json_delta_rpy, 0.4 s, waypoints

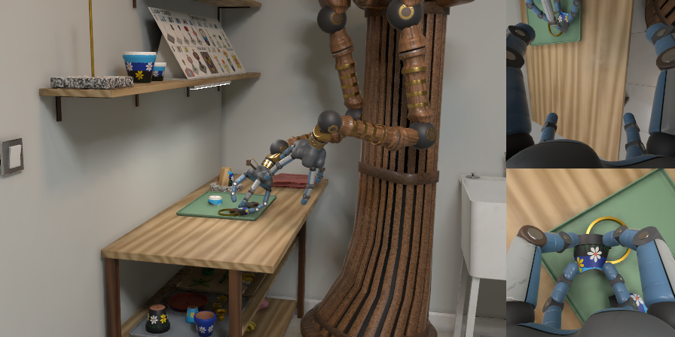R 535 -167 848, 64 9 -76, -31 -88 -36, 60, tips 0 -38 178, 39 0 178, 2 42 179, -41 -2 179. L 476 146 1012, 14 -60 -79, -99 -5 -13, 195, tips 0 110 179, 110 0 179, 0 -110 179, -110 0 179. Base. Camera 1568 2061 1459, -43 -88 -18, -90 43 1

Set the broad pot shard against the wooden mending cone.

{"right": {"position": {"x": -3.1, "y": -1.1, "z": -2.1}, "grip": 0.20, "thumb": {"thumb_x": 0.0, "thumb_y": 3.9, "thumb_z": -1.2}, "index": {"index_x": -4.7, "index_y": 0.0, "index_z": -2.2}, "middle": {"middle_x": -1.8, "middle_y": -8.3, "middle_z": -2.2}, "ring": {"ring_x": 7.9, "ring_y": 2.0, "ring_z": -2.3}}, "left": {"position": {"x": 0.2, "y": 0.1, "z": -0.1}, "rotation": {"roll": 0.0, "pitch": -0.1, "yaw": 0.0}}, "base": {"forward": -0.1, "left": -0.1, "turn_left": 0.0}}
